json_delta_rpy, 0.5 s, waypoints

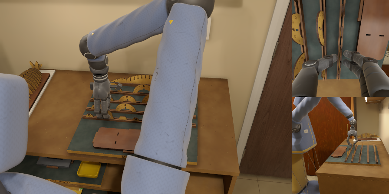R 703 31 64, -7 0 -100, -100 0 7, 15, tips 0 -20 177, 15 18 178, -15 18 178. Base. Camera -147 -307 905, 75 14 -65, 14 -99 -4

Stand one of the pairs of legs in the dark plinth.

{"arm": {"position": {"x": -0.2, "y": 0.2, "z": 0.0}, "grip": 0.00, "thumb": {"thumb_x": 0.0, "thumb_y": 9.4, "thumb_z": 0.0}, "index": {"index_x": 0.0, "index_y": -9.1, "index_z": 0.1}, "middle": {"middle_x": 0.0, "middle_y": -9.1, "middle_z": 0.1}}}
